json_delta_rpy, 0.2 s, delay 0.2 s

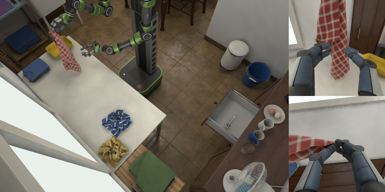R 610 -176 806, 99 10 4, -4 0 100, 0, tips 0 -3 145, 12 4 147, -12 3 146. L 504 -128 496, 90 -43 10, -42 -90 -8, 35, tips 0 27 145, 12 -25 146, -12 -26 147. Base. Camera 883 993 1827, -29 -31 -91, -68 73 -3

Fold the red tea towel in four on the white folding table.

{"right": {"position": {"x": -0.2, "y": -0.1, "z": 1.4}, "rotation": {"roll": 0.0, "pitch": 0.0, "yaw": -5.1}}, "left": {"position": {"x": 2.5, "y": -4.9, "z": 0.2}, "rotation": {"roll": 2.6, "pitch": -0.9, "yaw": 0.0}}}
